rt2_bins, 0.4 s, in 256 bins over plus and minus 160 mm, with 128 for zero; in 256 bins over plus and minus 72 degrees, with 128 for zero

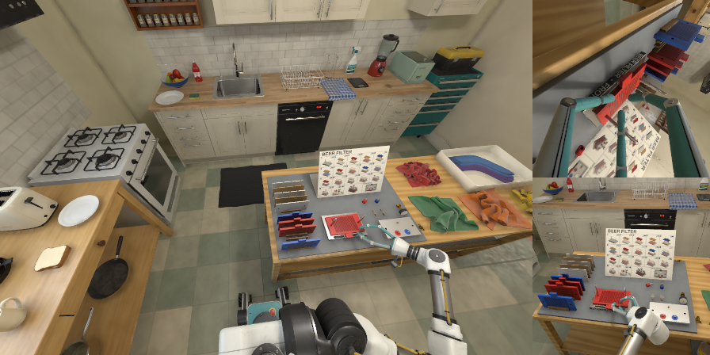R 370 -547 72, 66 61 -44, 33 29 90, 30, tips 0 -21 200, 19 11 199, -18 11 199. Base. Camera 88 -21 993, 60 -6 -79, -11 -99 -1

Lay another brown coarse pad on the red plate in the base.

0 131 139 176 133 152 125 251 128 133 127 122 124 127 134 124 126 128 128 128
